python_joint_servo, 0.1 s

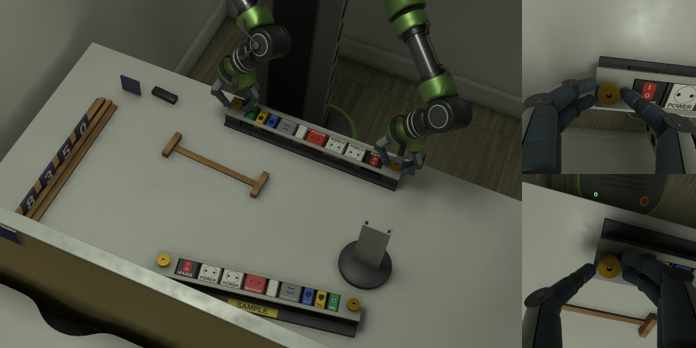R joints -51 -6 77 -30 -97 -48, 286 -49 65, -1 0 -100, -22 98 1, 31, tips 0 -25 145, 12 24 146, -12 23 146. L joints 39 -2 72 27 -99 43, 334 362 65, 0 1 -100, -10 -99 -1, 31, tips 0 25 146, 12 -24 147, -12 -23 147. Torso joints 825. Base. Camera 1397 302 1543, -53 -13 -84, -30 95 4
right.servo_j([-0.895, -0.109, 1.335, -0.521, -1.689, -0.835])
right.gripper.move(0.031)
right.move_thumb(0.000, -0.025, 0.145)
right.move_index(0.012, 0.024, 0.146)
right.move_middle(-0.012, 0.023, 0.146)
left.servo_j([0.680, -0.037, 1.264, 0.477, -1.732, 0.745])
left.gripper.move(0.031)
left.move_thumb(0.000, 0.025, 0.146)
left.move_index(0.012, -0.024, 0.147)
left.move_middle(-0.012, -0.023, 0.147)
torso.move(0.825)
base.move(0.000, 0.000, 0.000)

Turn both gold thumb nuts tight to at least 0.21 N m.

right.servo_j([-0.935, -0.151, 1.369, -0.627, -1.560, -1.023])
right.move_thumb(0.000, -0.024, 0.145)
left.servo_j([0.719, -0.072, 1.295, 0.586, -1.622, 0.940])
left.move_thumb(0.000, 0.024, 0.145)
left.move_middle(-0.012, -0.023, 0.146)
